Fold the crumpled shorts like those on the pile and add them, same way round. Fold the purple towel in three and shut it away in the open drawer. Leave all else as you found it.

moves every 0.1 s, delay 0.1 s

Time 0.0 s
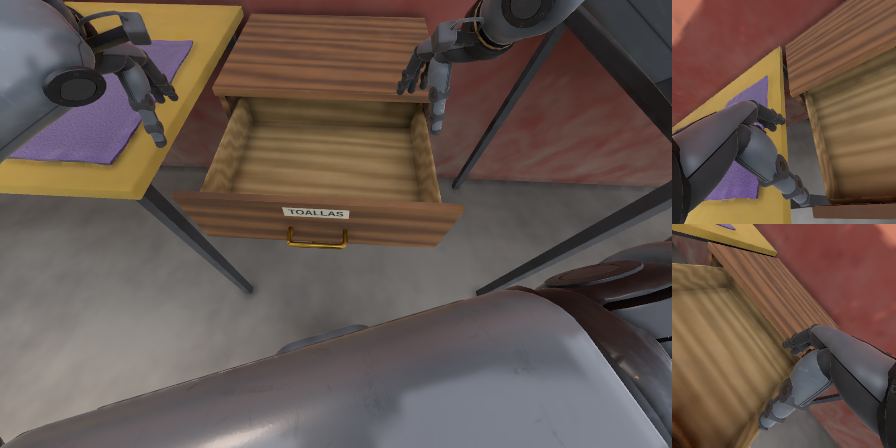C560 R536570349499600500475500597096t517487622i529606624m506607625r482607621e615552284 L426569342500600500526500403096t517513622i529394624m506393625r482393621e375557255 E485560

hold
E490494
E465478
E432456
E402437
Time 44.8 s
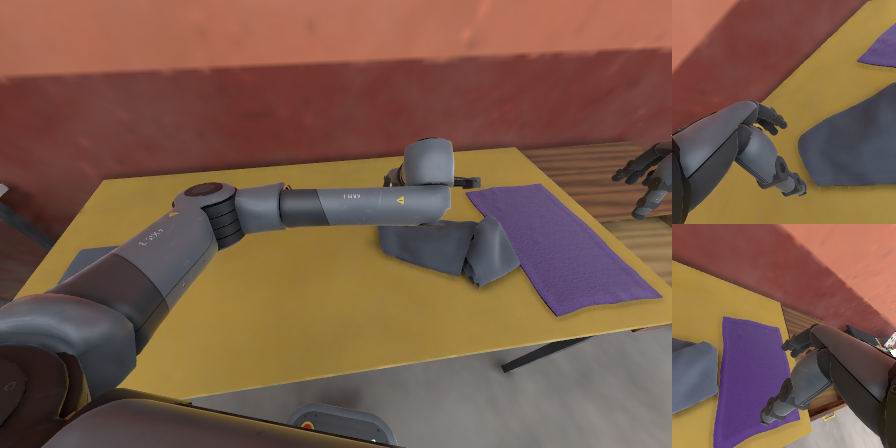C549 R638580336500600500547500588092t516492623i529601625m506602625r482602621e626549228 L540609359500600500500500400083t517503624i528404625m506403625r483403621e450574317 E509549

hold
L500507500500497500500t500499500i500501500r500501500
L499516500500494500500t500494501i500504501m500502500r500503500
L497526500500490500500t500499500i500502500
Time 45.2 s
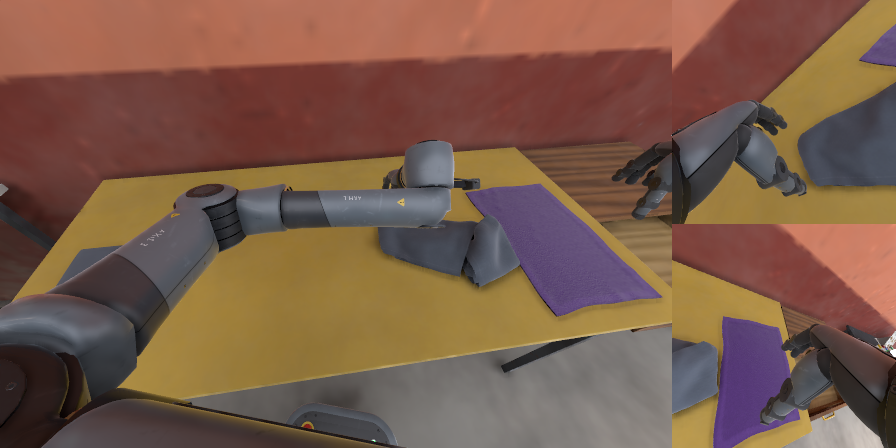C549 R638579336500600500547500588092t516492623i529601625m506602625r482602621e626549228 L540611359500600500503500400082t517502624i528404625m506403625r483404621e450574317 E509549

L497532501500488500500t500497500i500502500m500501500r500504500
L498535500500487500500t500488501i500507501m500503500
L498535500500486500500t500498500i500503500m500505500r500504500
L499535500500487500500t500499499i500502499e512511493
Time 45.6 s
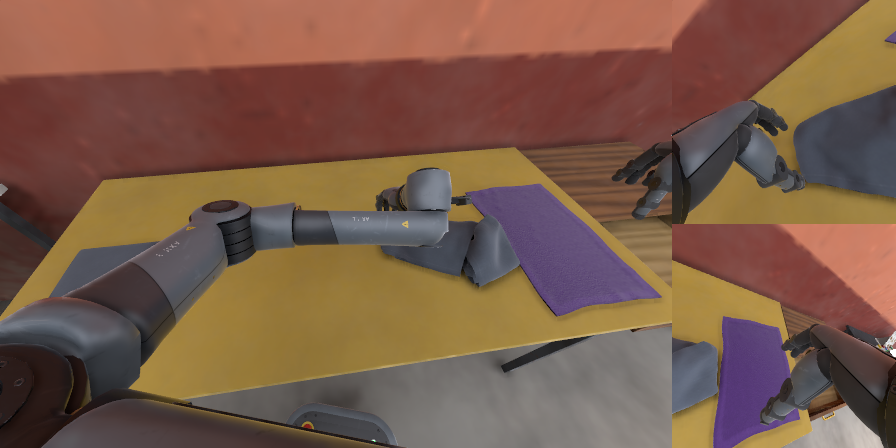C549 R638579336500600500547500588092t516492623i529601625m506602625r482602621e626549228 L539625359500600500521500402070t517494625i527410626m506406625r483408621e454580314 E509549

L499535500500490500500t500501500i500498500m500501500
L499535500500494500500t500488500i500505500m500503500
L499534500t500499500i500502500m500501500
L500527500t500493500i500506500m500503500
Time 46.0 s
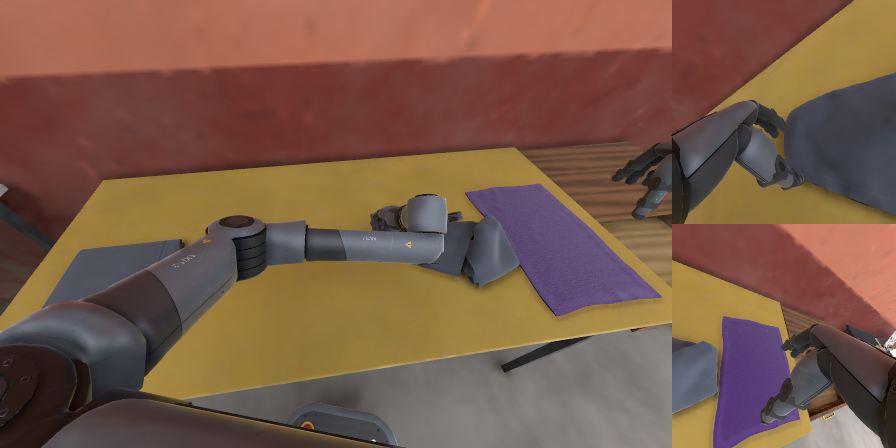C549 R638580336500600500547500588092t516492623i529601625m506602625r482602621e626549228 L538641359500600500533500406063t517490625i527412625m506410625r484410621e458586311 E509549

L500520500500500500500t500507499i500497500m500500499
L500509500m500499500
L500503499m500499500
hold
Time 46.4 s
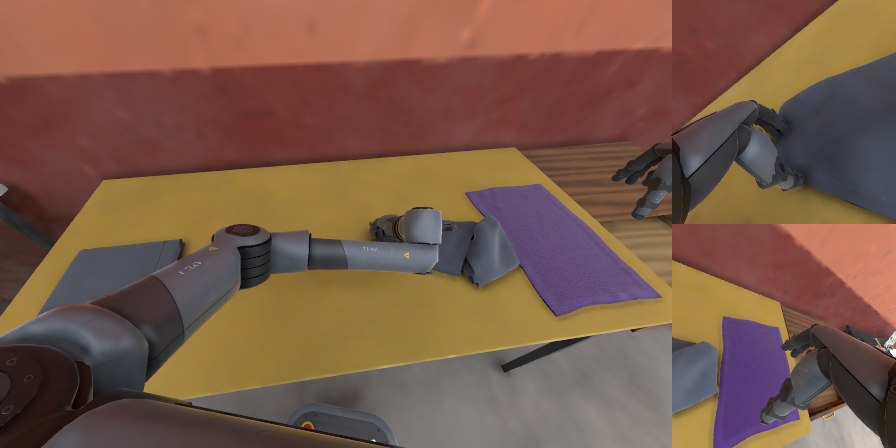C549 R638580336500600500547500588092t516492623i529601625m506602625r482602621e626549228 L538648359500600500533500406068t517495624i527411625m506410624r484410621e459589309 E509549

hold
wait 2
L500501500
L500503500
L500505500
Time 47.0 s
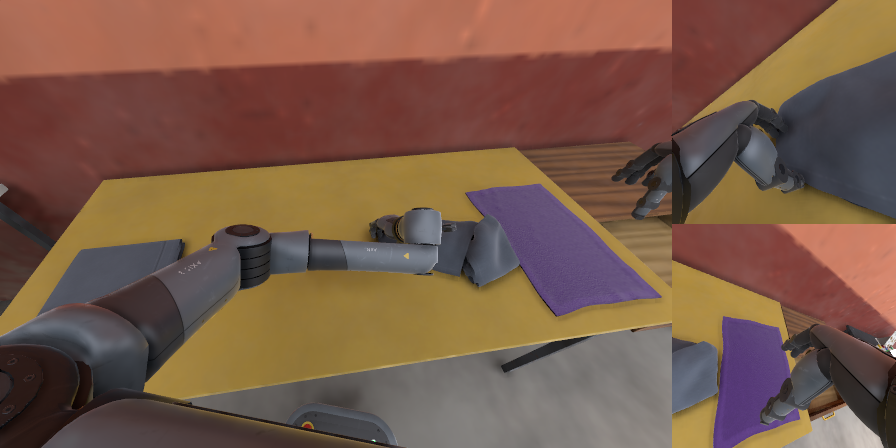C549 R638580336500600500547500588092t516492623i529601625m506602625r482602621e626549228 L538648359500600500533500406069t517496623i527411625m506410624r484410621e459589309 E509549

L500506500
L499508500i500500499
L499500500
hold
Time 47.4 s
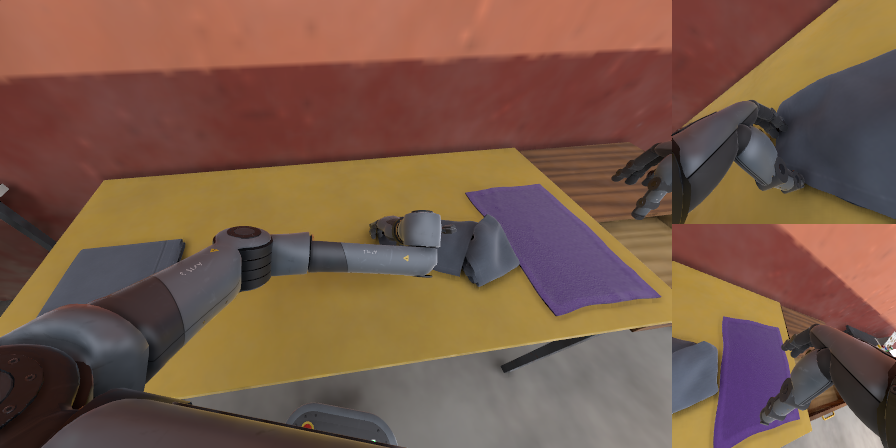C549 R638579336500600500547500588092t516492623i529601625m506602625r482602621e626549228 L539649359500600501533501406070t517496623i528410624m506410624r484410621e460590309 E509549

hold
L500500500
hold
hold
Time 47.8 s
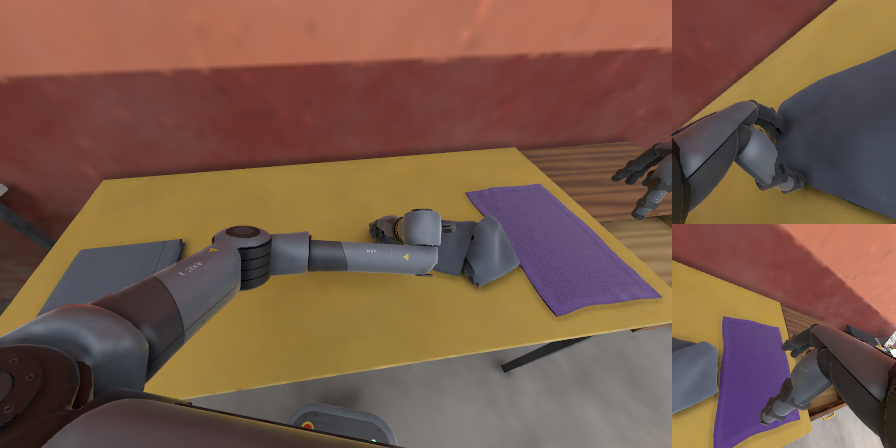C549 R638580336500600500547500588092t516492623i529601625m506602625r482602621e626549228 L538648359500600500533500406070t517496623i527410624m506410624r484410621e459590309 E509549

Li500500501
hold
hold
L499502500
hold
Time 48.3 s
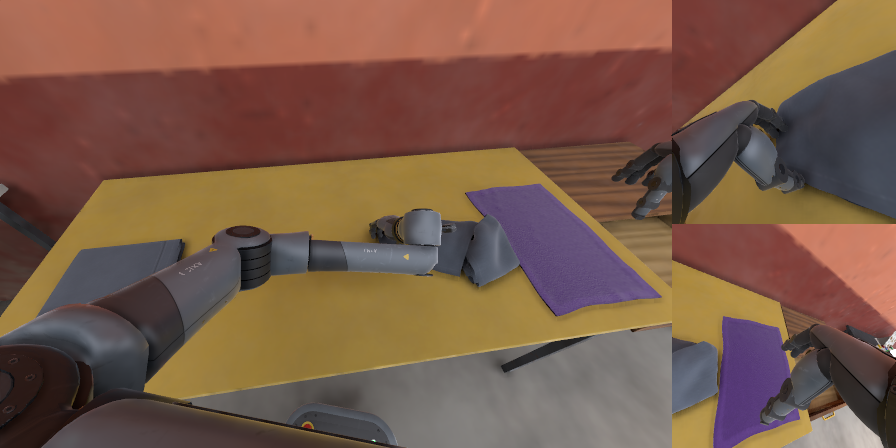C549 R638579336500600500547500588092t516492623i529601625m506602625r482602621e626549228 L538648359500600500533500406070t517496623i527410625m506410624r484410621e459590309 E509549

hold
L500502500
L500503500
Lt500497500i500503500m500503500r500503500
Lt500491500r500505500
Lt501481500i499509500m500505500
Lt501477498i499513500m500507500r500504500
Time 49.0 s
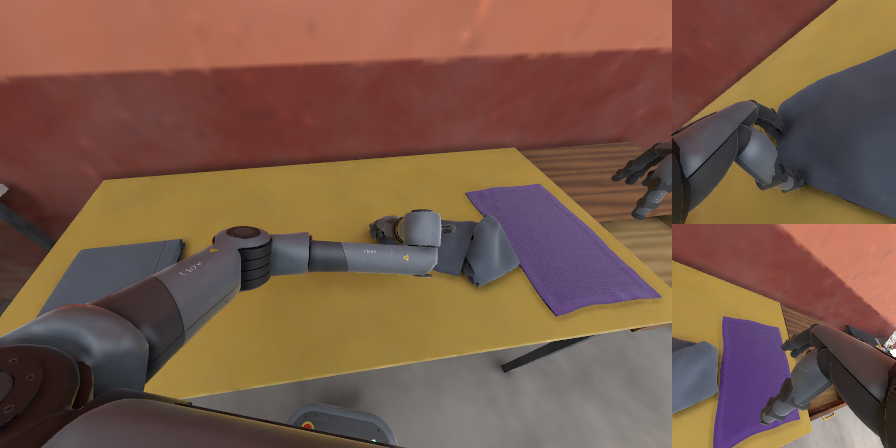C549 R638579336500600500547500588092t516492623i529601625m506602625r482602621e626549228 L538649359500600501533501406066t517493623i527411625m506412624r484413621e460590309 E509549

Lt501481497i499514499m500508499r500505500
Lt500490498i499511499m500508499r501509500
Lt500497499
Lt500505501i500501500m500501500r500503500
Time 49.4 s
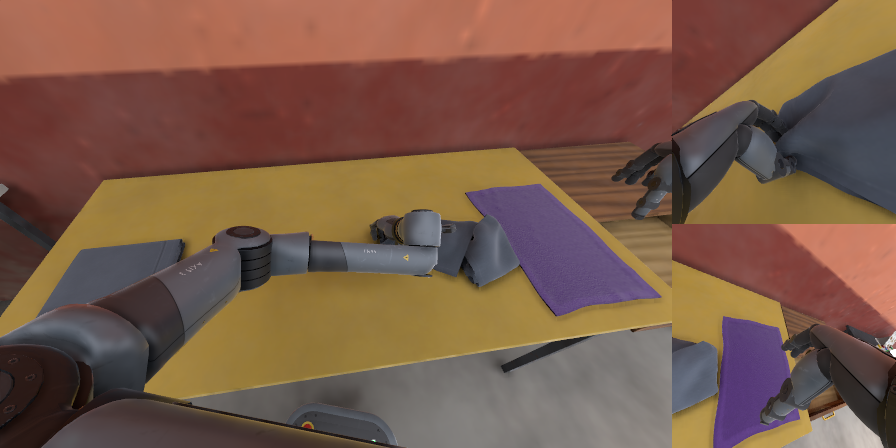C549 R638579336500600500547500588092t516492623i529601625m506602625r482602621e626549228 L538649359500600501533501406033t518471621i526423624m506421624r484419621e460590309 E509549

Lt499514502i500496501m500497501r500497500
Lt499516502i501494501m500496501r500495500
L499503500m500496501
Li500495500
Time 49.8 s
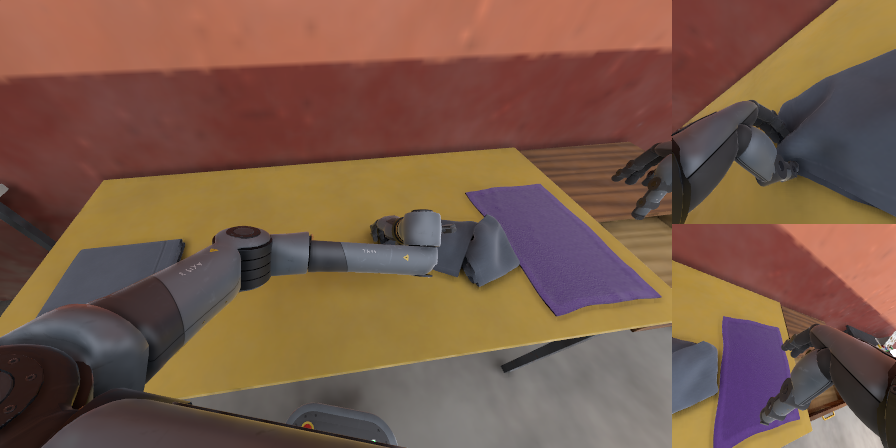C549 R638579336500600500547500588092t516492623i529601625m506602625r482602621e626549228 L539649359500600501533501406045t517482623i526422625m506420624r484420621e460590309 E509549

L499503501i500495500m500498500
Lt500501500m500498500
Lt500497500i500500501m500499500r500504500
Lt501492500i500504500m500502500r501506500
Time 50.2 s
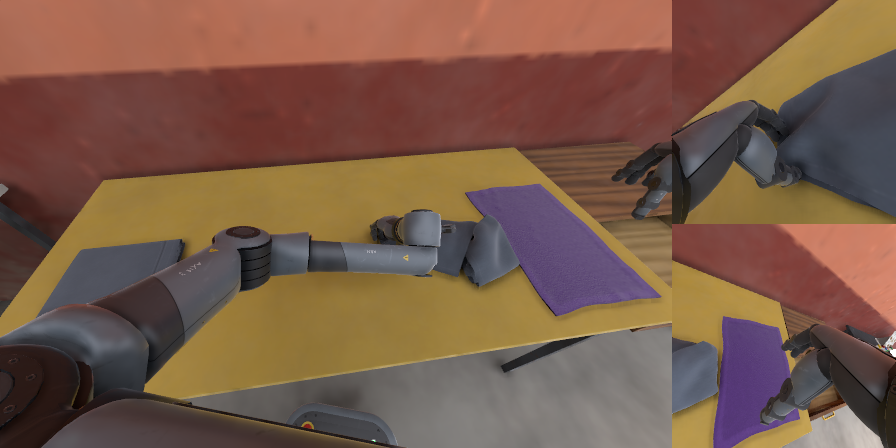C549 R638579336500600500547500588092t516492623i529601625m506602625r482602621e626549228 L538649359500600501533501406053t517488624i527419625m506417625r484418621e459590309 E509549

Lt501485498i499508499m500505499
Lt501481497i499511498m500506499
Lt501480495i499514498m500508499r500503500
Lt501488498m500507500r500505500
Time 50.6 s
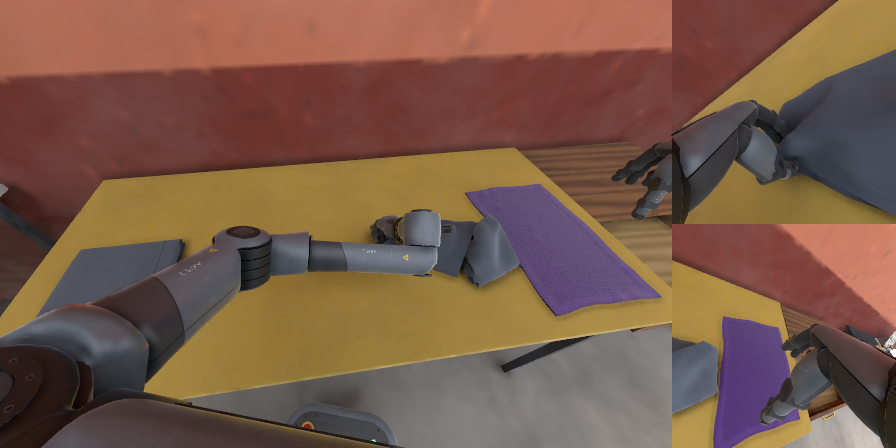C549 R638579336500600500547500588092t516492623i529601625m506602625r482602621e626549228 L538649359500600501533501406035t517474622i526424624m506422624r485424621e459590309 E509549

Lt500496500m500506500r501506500
Lt500502501i500503500r501506500
L500503500t499504502i500501501r500505500
Lt500505502r500504500
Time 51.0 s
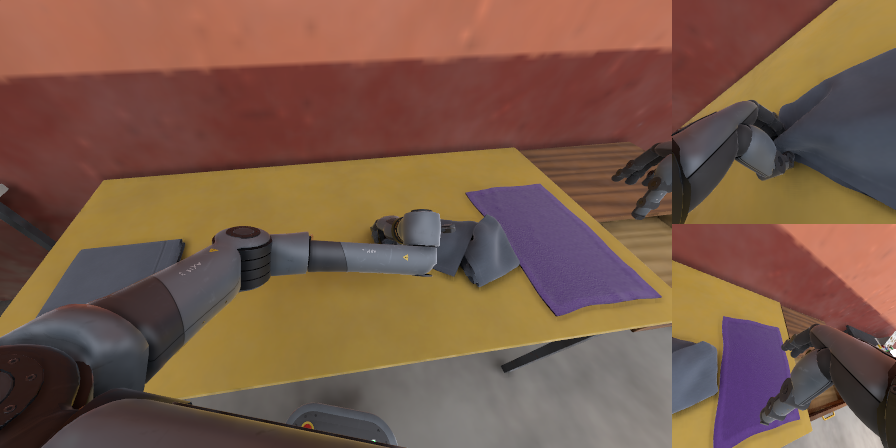C549 R638579336500600500547500588092t516492623i529601625m506602625r482602621e626549228 L538649359500600501533501406018t518465621i525432623m506429624r485430621e459590309 E509549

L500503499i500500501m500501501r500503500
Lt500503501r500502500
hold
Lt499503500i500499500r500498500
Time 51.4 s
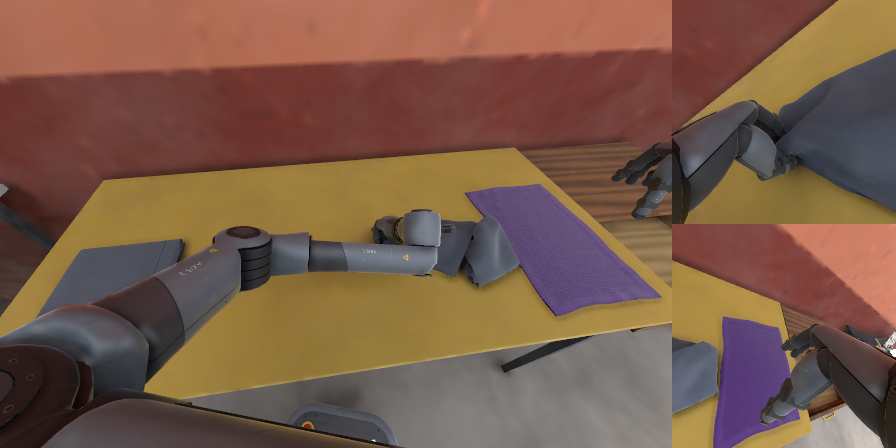C549 R638579336500600500547500588092t516492623i529601625m506602625r482602621e626549228 L538649359500600501533501406023t517471623i525433624m506430624r486435621e460590309 E509549

Lt500505500i500497501m500499500r500495500
L500503500t500506500i500496501r499494500
hold
Li500496501
Lt500499500i500498500r500503500
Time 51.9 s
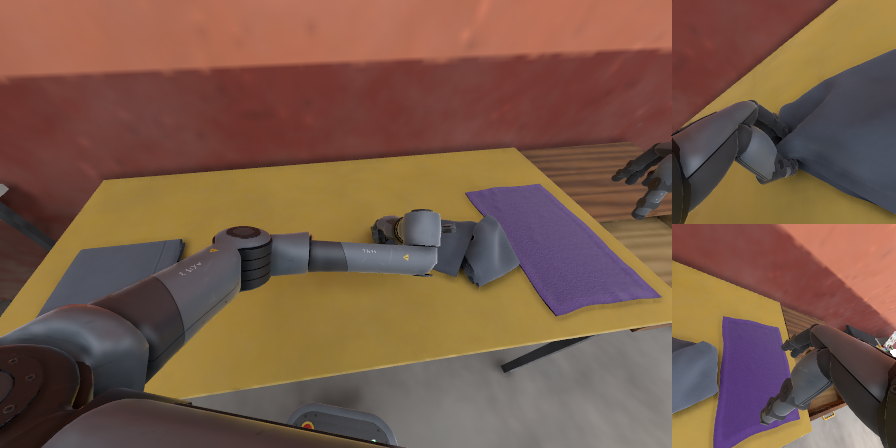C549 R638579336500600500547500588092t516492623i529601625m506602625r482602621e626549228 L539649359500600501533501406030t517477623i525432624m506429624r485429621e460590309 E509549

Lt500491499i500503500m500502500r501506500
L499503500t501484497i499507499m500504499
Lt502479494i499510497m500506498
Lt502478492i499513496m500508498r500503500
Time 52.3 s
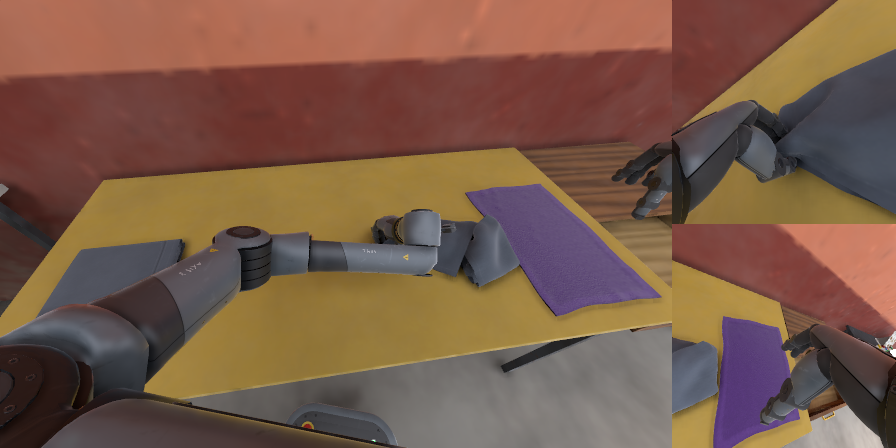C549 R638579336500600500547500588092t516492623i529601625m506602625r482602621e626549228 L538649359500600501533501406021t517470622i525434624m506431624r486434621e460590309 E509549

Lt502485495r500503500
Lt502487495i499511497m500505499r500503500
Lt502487495i499512497m500505499r500503500
Lt502486494i499513496m500505499r500503500
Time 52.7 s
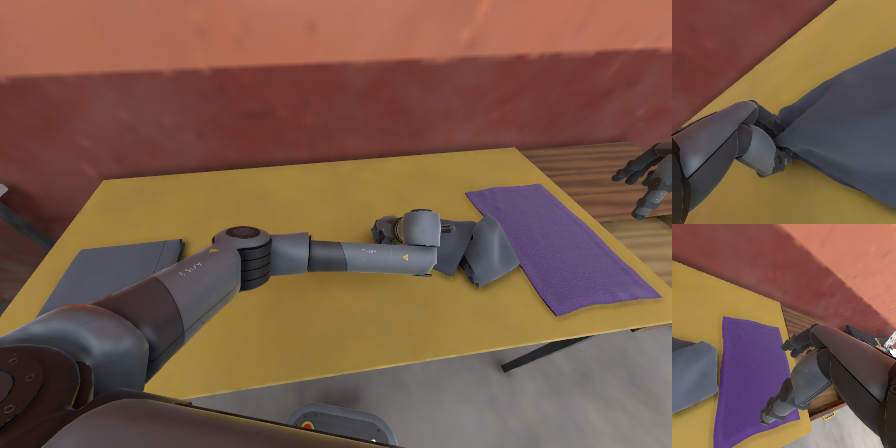C549 R638579336500600500547500588092t516492623i529601625m506602625r482602621e626549228 L538649359500600501533500406003t518457619i525438623m506437623r486437621e459590309 E509549

L500503500t502485494i499514496m500505499r500503500
Lt502484493i499515495m500506498r500503500
hold
Lt502483493i499516495m500506498r500502500
hold
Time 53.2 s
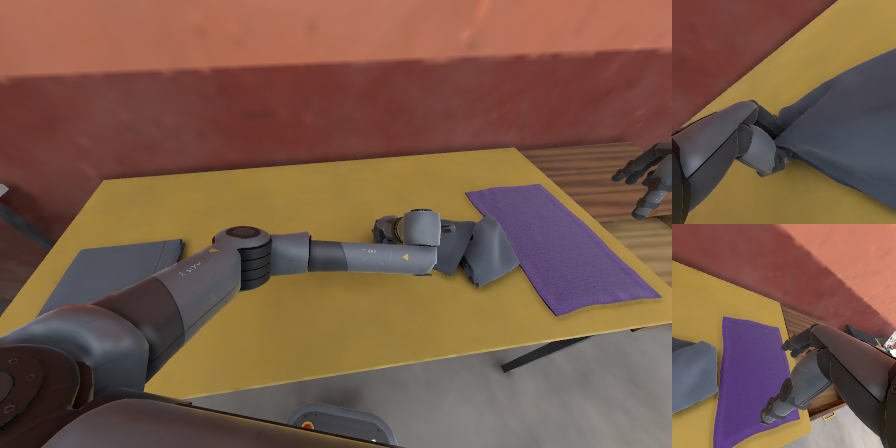C549 R638579336500600500547500588092t516492623i529601625m506602625r482602621e626549228 L538649359500600501533501406002t518457620i525439624m506440623r486442621e460590309 E509549

L500503499m500506498
Lt503482492i499517494m500507498r500502500
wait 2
L500503499t503481491m500507497r500501500
hold
L500503500
Li499518493
hold
Lt503480491
hold
L500499500
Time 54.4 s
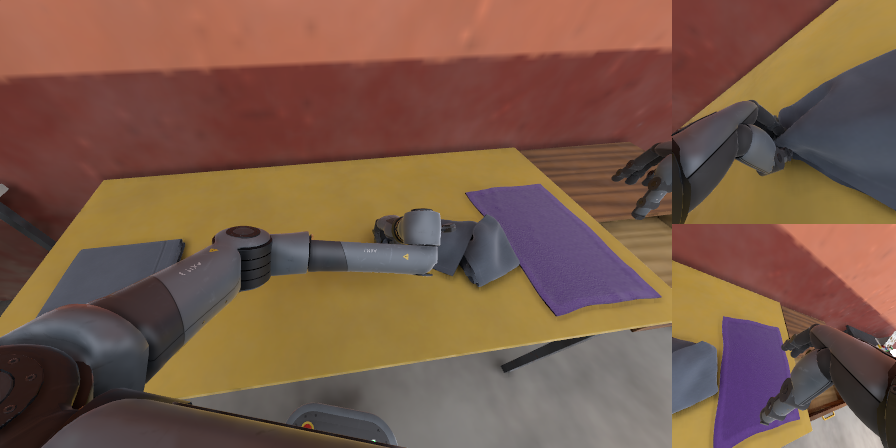C549 R638579336500600500547500588092t516492623i529601625m506602625r482602621e626549228 L538648359500600501533500406001t518458621i525439624m506441624r487445621e460590309 E509549

L500495500
L501491500500501500500
L501485499500502500500r500501500
L501480499500502500500
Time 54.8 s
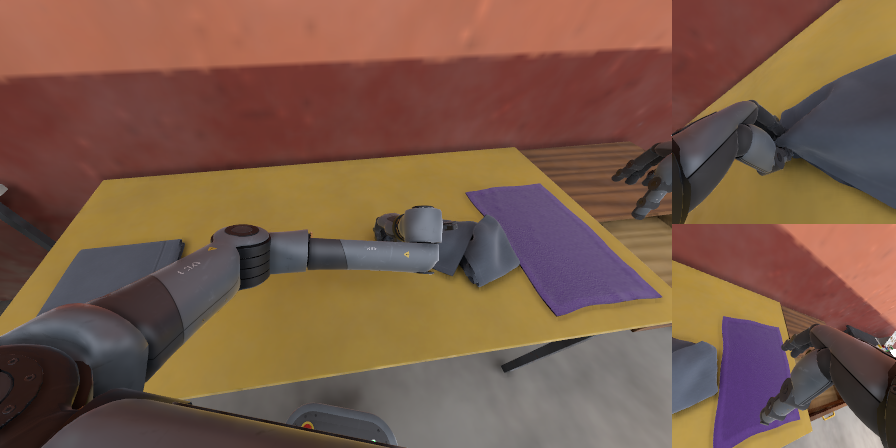C549 R638580336500600500547500588092t516492623i529601625m506602625r482602621e626549227 L539646359500600500532500405001t518457621i525439624m506441624r487445621e459589309 E509549

L501477499500502500500
L501474500499503500500
L501471500499503500500
L500468499500503500500e496487508
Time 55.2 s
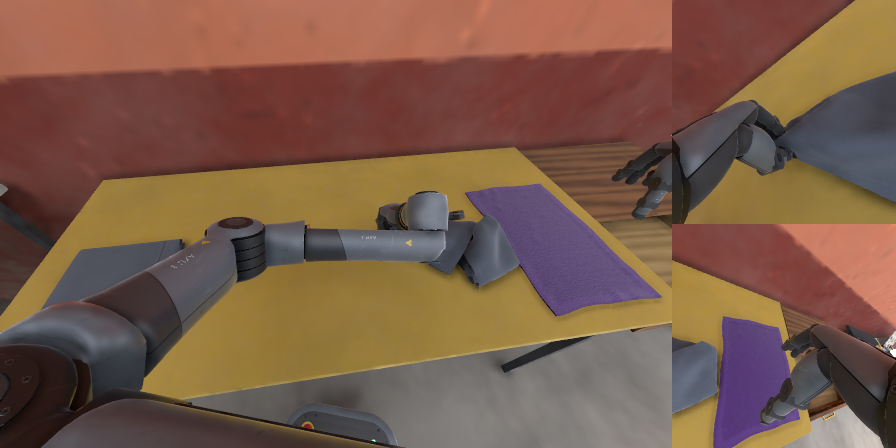C549 R638579336500600500547500588092t516492623i529601625m506602625r482602621e626549228 L539635359500600499529499404001t518457621i525439625m506441624r487446621e458586311 E509549

L500465499500504500500e493485508
L499462500500506500500e494485508
L497462500500507500500e493487507
L495462500500507500500e491486507
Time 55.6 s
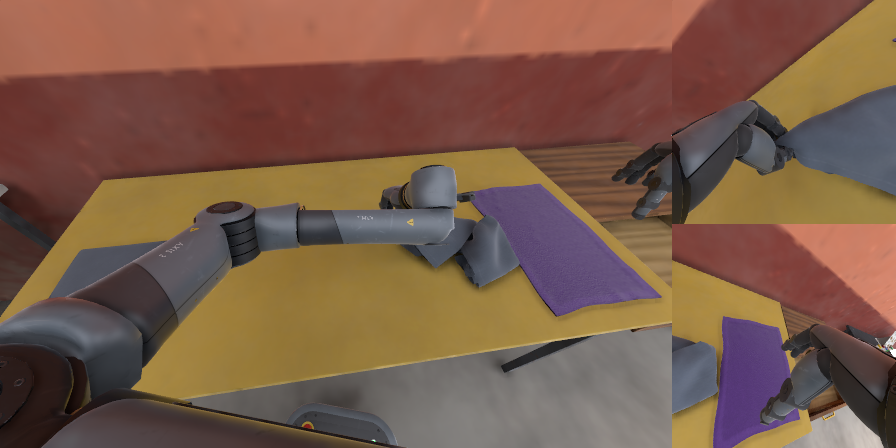C549 R638580336500600500547500588092t516492623i529601625m506602625r482602621e626549228 L539620358500600500522500402001t518457621i525439625m506441623r487446621e455581314 E509549

L494462499500506500500e491485507
L494461499500506500500
L493462499500507500500
L493462499500507500500
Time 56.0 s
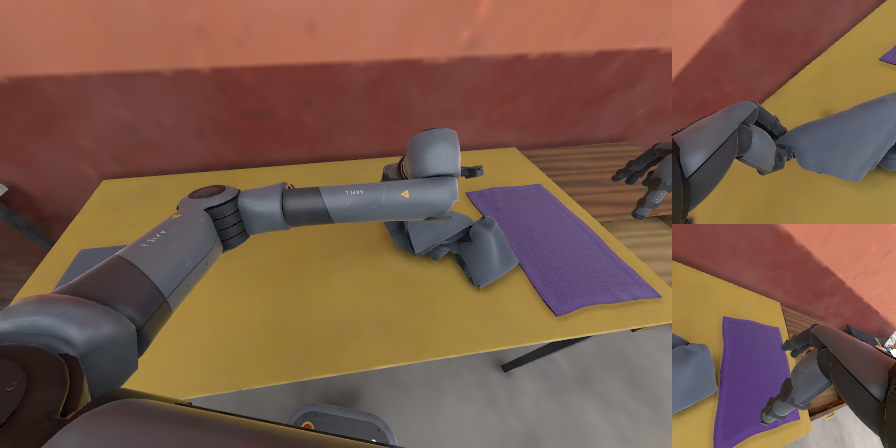C549 R638580336500600500547500588092t516492623i529601625m506602625r482602621e626549228 L537603358500600500512500401001t518457621i525439625m506441623r487446621e451575317 E509549

L491463499500507501500
L491463499500507501500
L491463499500507500500m500507498e491484504
L490464498500506500500e491483504
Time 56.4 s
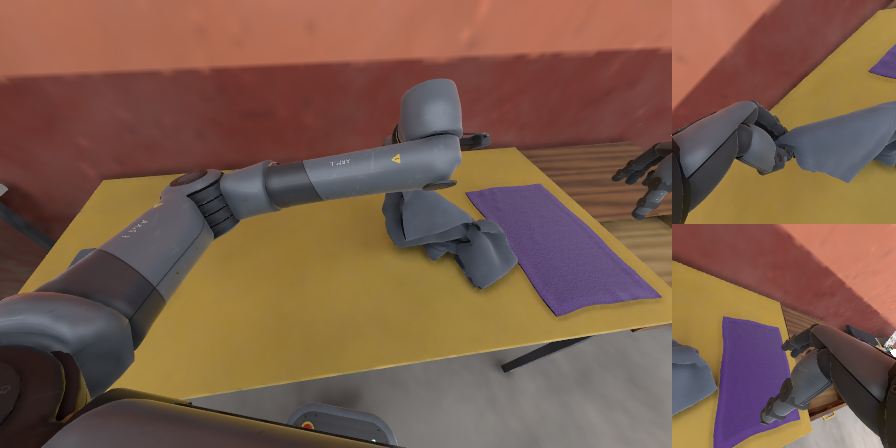C549 R638580336500600500547500588092t516492623i529601625m506602625r482602621e626549228 L533588358500600500501500400000t518457621i525439625m506441623r487446621e448569319 E509549

L489464499500506500500e492482504
L488465499499506500500t502480491i498519493e488476504
L487464499499506500500e482468503
L485464499500506499500m500507497r500501500e479468501
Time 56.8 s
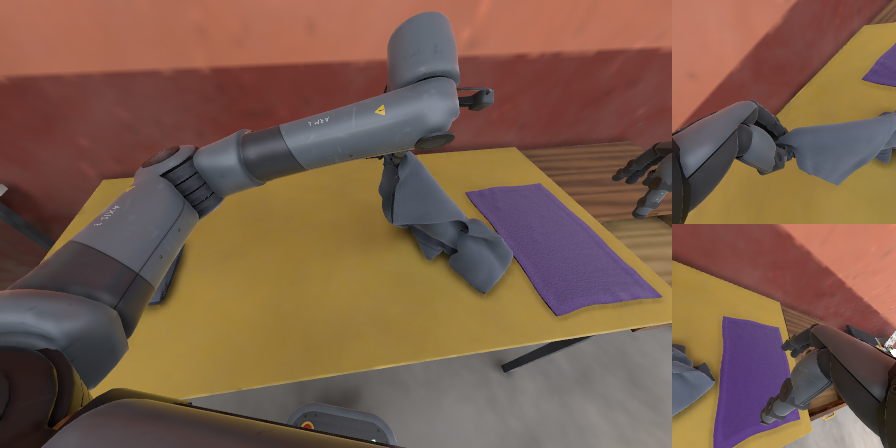C549 R638579336500600500547500588092t516492623i529601625m506602625r482602621e626549228 L528572357499600499492499400000t518457621i525439625m506442624r487446621e443560320 E509549

L484465499500506500500t502479490i498520493e480469499
L483466499500506500500e480469497
L482466499500506500500m500507497r500501500e481476496
L481467499500506500500t503478490i498520492m500508497
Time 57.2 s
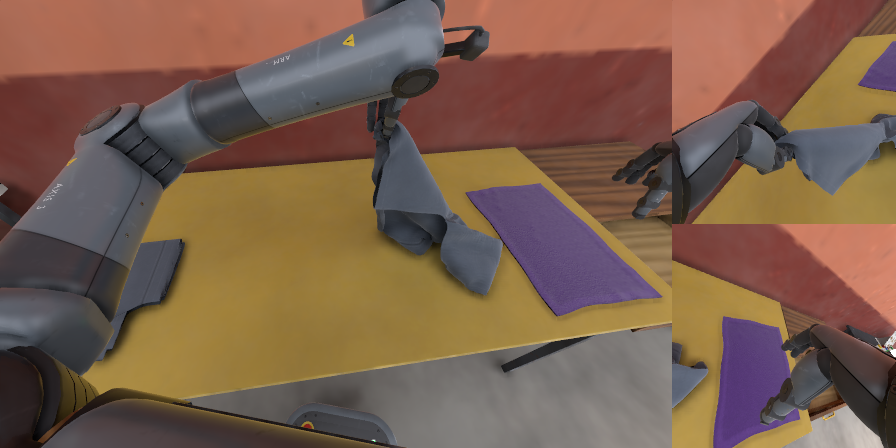C549 R638579336500600500547500588092t516492623i529601625m506602625r482602621e626549228 L521557357500600500484500401000t518457621i525440626m506442624r487447621e435547320 E509549

L481470500500506500500r500501500e484484495
L482473500500505500500e482479493
L483475499500504500500i498520492r500501500e486484494
L485478499500504500500t503477489e489490495
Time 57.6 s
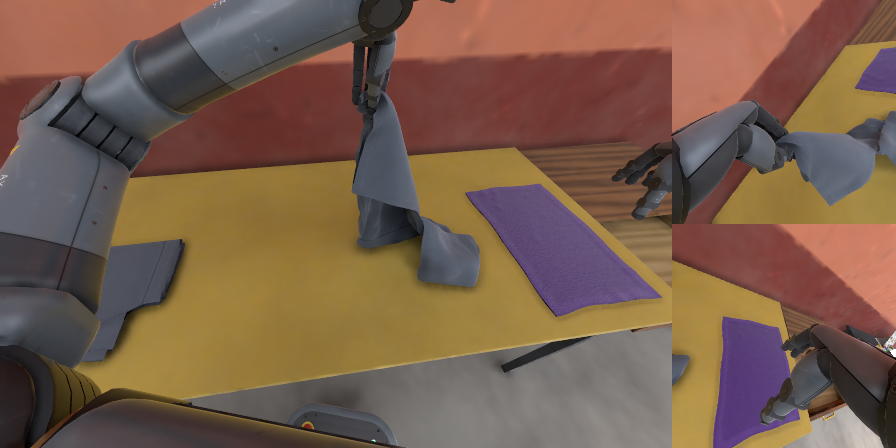C549 R638580336500600500547500588092t516492623i529601625m506602625r482602621e626549227 L514545357499600500476500403000t517457621i525440626m506443624r487448621e428539318 E509549

L487480500500503499500
L489483500499503500500
L490487500499502500500
L493490499500502500500
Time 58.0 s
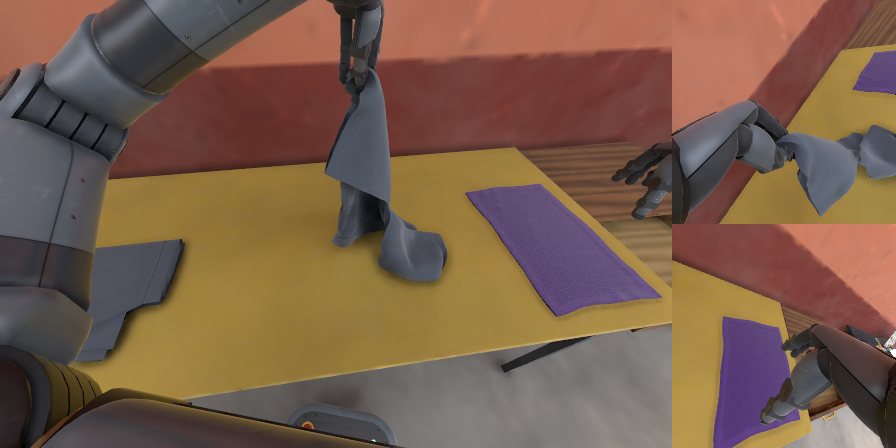C549 R638580336500600500547500588092t516492623i529601625m506602625r482602621e626549227 L508537357500600499471499404000t517457621i525440626m506443624r487448621e424535316 E509549

L496495499
hold
L500499500
hold
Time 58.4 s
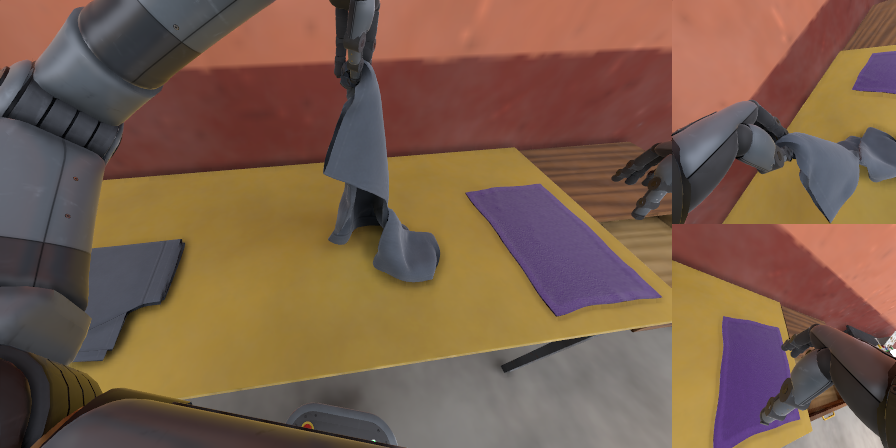C549 R638580336500600500547500588092t516492623i529601625m506602625r482602621e626549228 L507535357500600499469499405000t517457621i525440626m506443624r487448621e423535316 E509549

hold
hold
hold
hold
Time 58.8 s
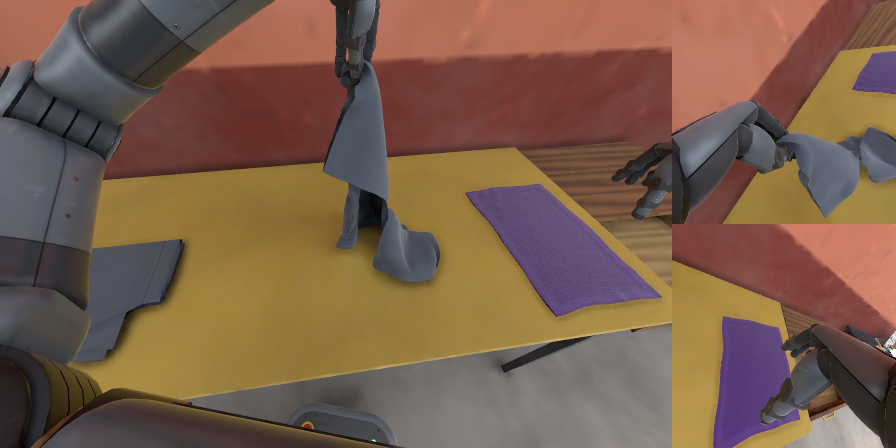C549 R638580336500600500547500588092t516492623i529601625m506602625r482602621e626549227 L507535357500600499469499405000t517457621i525440626m506443624r487448621e423534316 E509549

hold
hold
hold
hold
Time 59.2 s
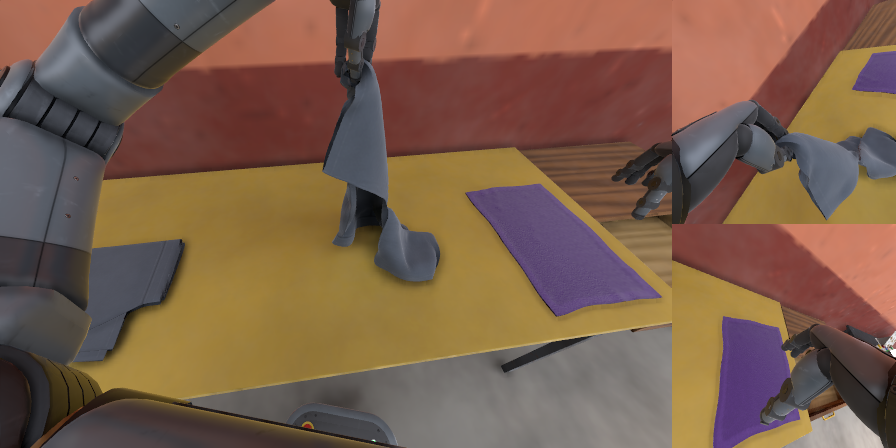C549 R638580336500600500547500588092t516492623i529601625m506602625r482602621e626549227 L507535357500600499469499405000t517457621i525440626m506443624r487448621e423534316 E509549

hold
hold
hold
hold
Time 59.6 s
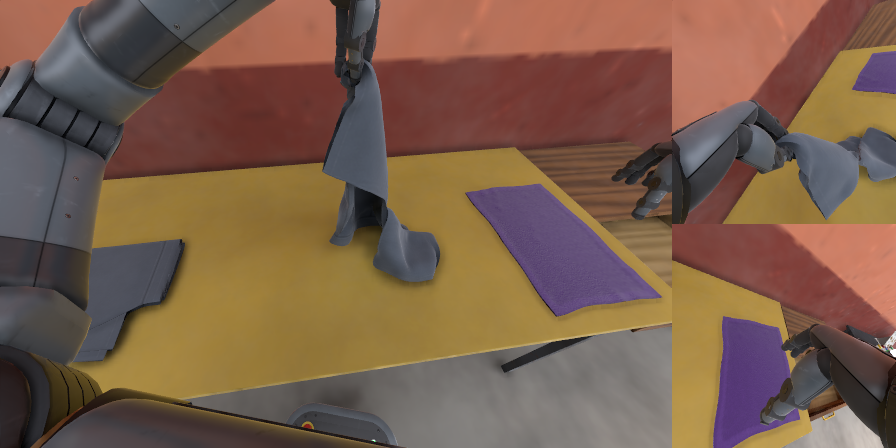C549 R638580336500600500547500588092t516492623i529601625m506602625r482602621e626549227 L507535357500600499469499405000t517457621i525440626m506443624r487448621e423534316 E509549

hold
hold
hold
hold
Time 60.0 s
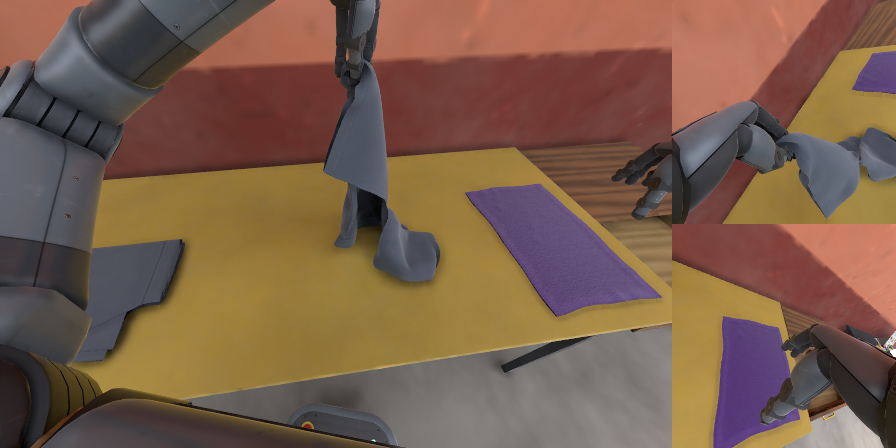C549 R638580336500600500547500588092t516492623i529601625m506602625r482602621e626549227 L507535357500600499469499405000t517457621i525440626m506443624r487448621e423534316 E509549

hold
hold
hold
hold
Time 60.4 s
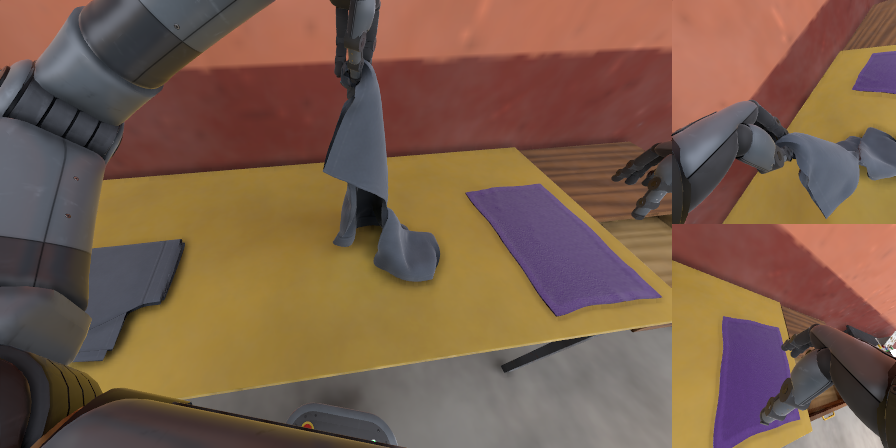C549 R638580336500600500547500588092t516492623i529601625m506602625r482602621e626549227 L507535357500600499469499405000t517457621i525440626m506443624r487448621e423534316 E509549

hold
hold
hold
hold
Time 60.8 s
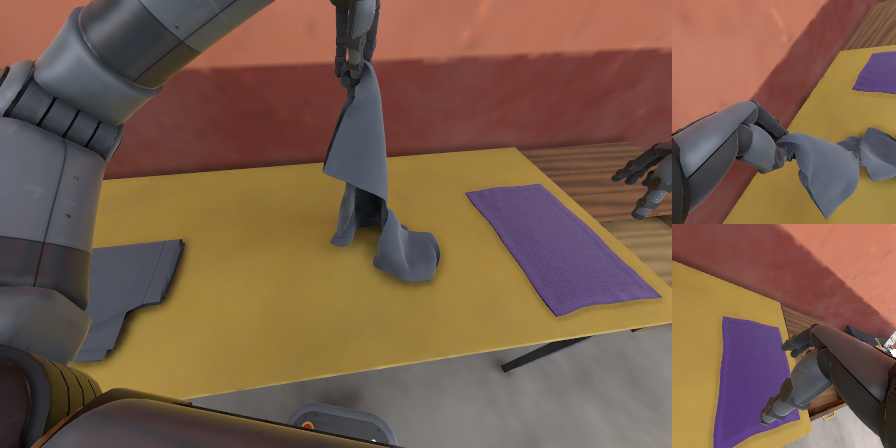C549 R638580336500600500547500588092t516492623i529601625m506602625r482602621e626549227 L507535357500600499469499405000t517457621i525440626m506443624r487448621e423534316 E509549

hold
hold
hold
hold
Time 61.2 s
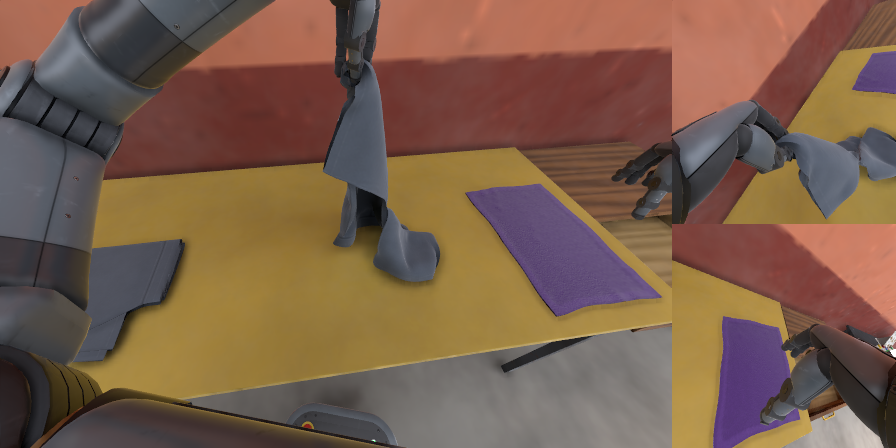C549 R638580336500600500547500588092t516492623i529601625m506602625r482602621e626549227 L507535357500600499469499405000t517457621i525440626m506443624r487448621e423534316 E509549

hold
hold
R500496500e500497500 L500496500e500497500
R500490500e500491500 L500490500e500491500
R500484499e500484500 L499484499e499484500
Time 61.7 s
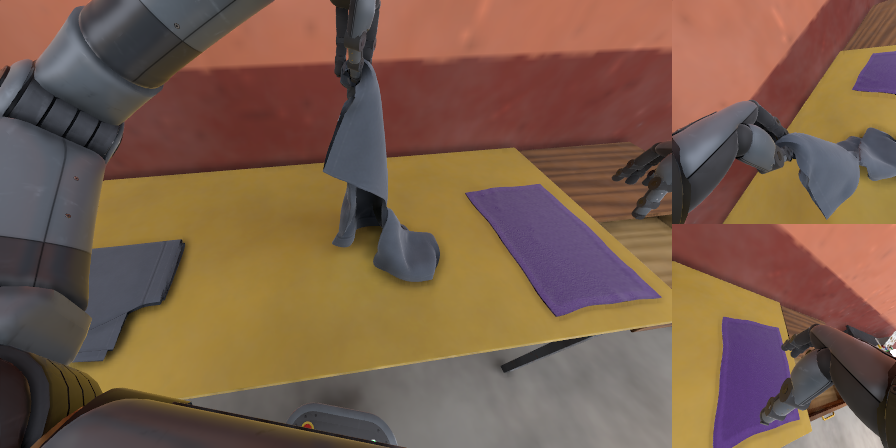C549 R638579336500600500547500588092t516492623i529601625m506602625r482602621e626549227 L507535357500600499469499405000t517457621i525440626m506443624r487448621e423535316 E509549

R499479499e500479500 L499478499e499479500
R499475499e500476500 L499474499e500476500
R500471500e500475501 L500470499e502474500
R500472500e500476501 L500472499e502475500
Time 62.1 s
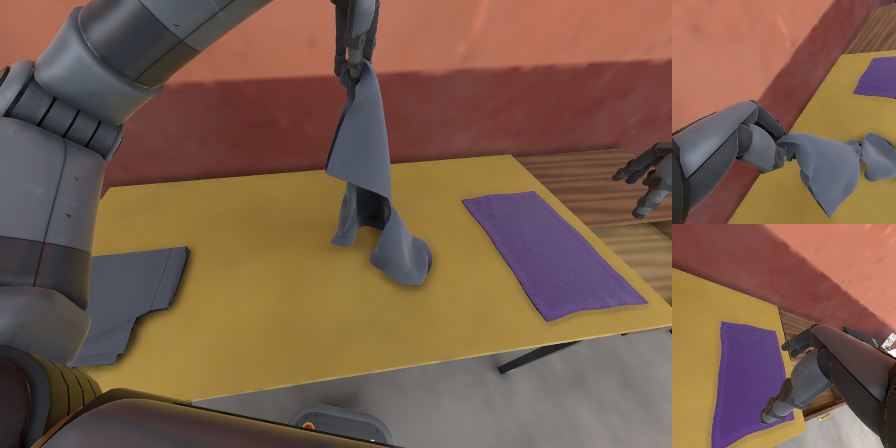C549 R638579336500600500547500588092t516492623i529601625m506602625r482602621e626550228 L507535357500600499469499405000t517457621i525440626m506443624r487448621e423536316 E509549

R500476500e500477500 L500475500e500477500
R499479499e500478500 L500478500e499478500
R499477499e500477500 L500477500e500477500
R500477499e500477500 L500477499e499478500
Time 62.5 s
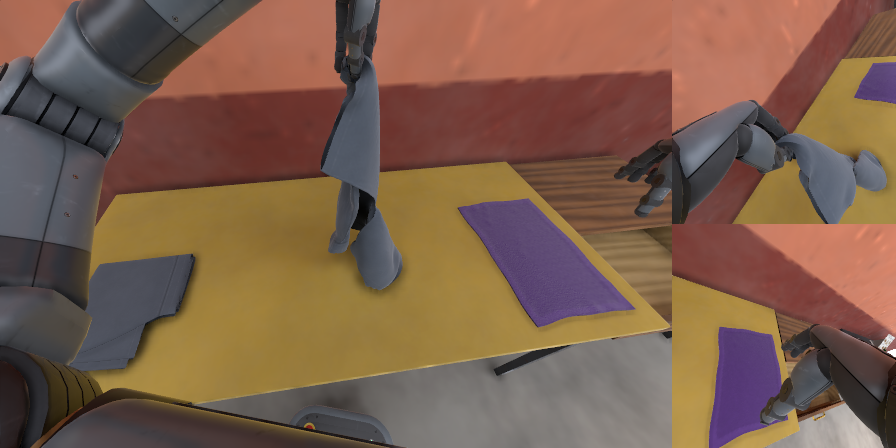C549 R638578336500600500547500588092t516492623i529601625m506602625r482602621e626550228 L507534357500600499469499405000t517457621i525440626m506443624r487448621e423535316 E509549

R500477500e500477500 L500476499e500477500
R500477500e500477500 L500476500e500477500
R500478500e500478500 L500477500e499478500
R500477499e500478500 L500477500e499477500
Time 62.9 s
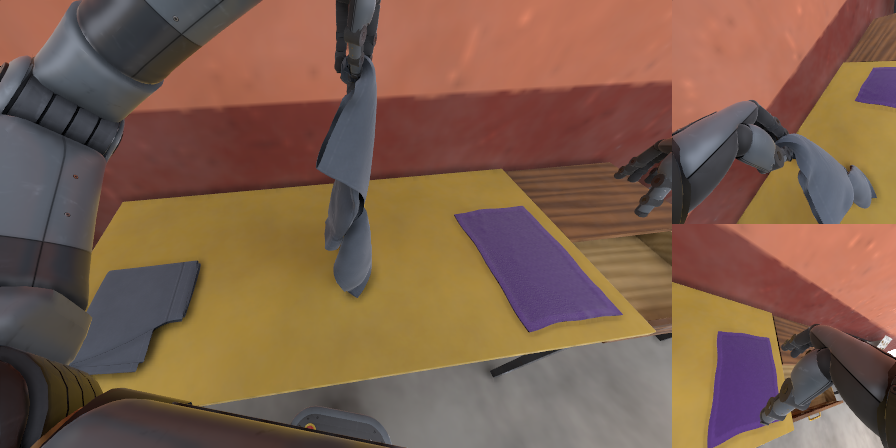C549 R638578336500600500547500588092t516492623i529601625m506602625r482602621e626549228 L507534357500600499470499405000t517457621i525440626m506443624r487448621e423535316 E509549

R500477499e500477500 L499477499e499477500
R500479500e500477500 L499478499e499478500
R499484500e500479499 L499483499e498481500
R499489500e500486499 L500488500e499487500
